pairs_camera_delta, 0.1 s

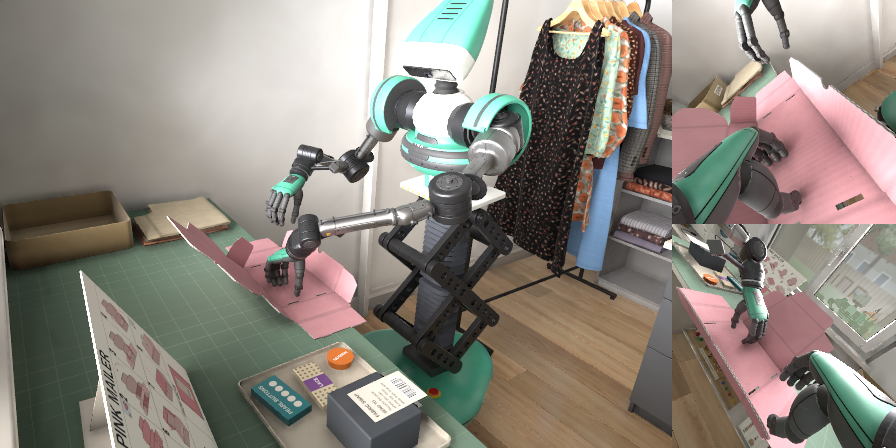R -144 -11 1489, -13 97 18, -49 10 -87, 49, tips 15 15 124, 21 79 125, 4 79 125, -13 80 122, -27 82 109. L -118 159 1314, -4 92 38, 59 33 -74, 50, tips 15 -14 124, 21 -79 125, 4 -80 125, -13 -80 122, -27 -82 109. Base. Camera 1440, 3 -92 -39

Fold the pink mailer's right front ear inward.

R: position x=+3 y=+25 z=+17 rotation rx=-1.1 ry=-3.1 rz=+1.0 grip=-1 thumb thumb_x=+0 thumb_y=+0 thumb_z=+0 middle middle_x=+0 middle_y=+0 middle_z=+0 ring ring_x=+0 ring_y=+0 ring_z=+0 little little_x=+0 little_y=+0 little_z=+0 | L: position x=+2 y=+15 z=+7 rotation rx=+0.5 ry=+0.2 rz=+0.0 grip=-16 thumb thumb_x=+1 thumb_y=-10 thumb_z=-1 index index_x=+0 index_y=+4 index_z=+0 middle middle_x=+0 middle_y=+0 middle_z=+0 ring ring_x=+0 ring_y=+0 ring_z=+0 little little_x=+0 little_y=+0 little_z=+0
